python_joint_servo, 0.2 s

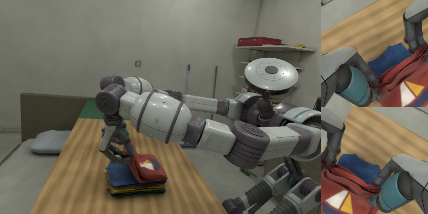R joints 128 15 -74 53 94 -102 43, 869 0 171, -68 18 -71, 73 9 -68, 0, tips 23 49 153, 30 71 154, 5 61 154. L joints 130 24 -78 51 97 -104 25, 877 154 169, -70 -9 -70, -71 19 68, 0, tips 22 -46 154, 31 -65 156, 6 -61 153. Torso joints 274. Base. Camera 998 923 551, -28 -93 -22, -96 26 11
right.servo_j([2.229, 0.261, -1.285, 0.922, 1.644, -1.774, 0.744])
right.gripper.move(0.000)
right.move_thumb(0.023, 0.049, 0.153)
right.move_index(0.030, 0.071, 0.154)
right.move_middle(0.005, 0.061, 0.154)
left.servo_j([2.260, 0.425, -1.361, 0.894, 1.696, -1.819, 0.432])
left.gripper.move(0.000)
left.move_thumb(0.022, -0.046, 0.154)
left.move_index(0.031, -0.065, 0.156)
left.move_middle(0.006, -0.061, 0.153)
torso.move(0.274)
base.move(0.000, 0.000, 0.000)

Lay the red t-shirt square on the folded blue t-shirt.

right.servo_j([2.224, 0.249, -1.285, 0.895, 1.640, -1.771, 0.728])
right.move_thumb(0.026, 0.084, 0.137)
right.move_index(0.029, 0.050, 0.146)
right.move_middle(0.007, 0.050, 0.148)
left.servo_j([2.256, 0.415, -1.363, 0.873, 1.690, -1.814, 0.418])
left.move_thumb(0.026, -0.081, 0.137)
left.move_index(0.028, -0.040, 0.144)
left.move_middle(0.007, -0.051, 0.148)
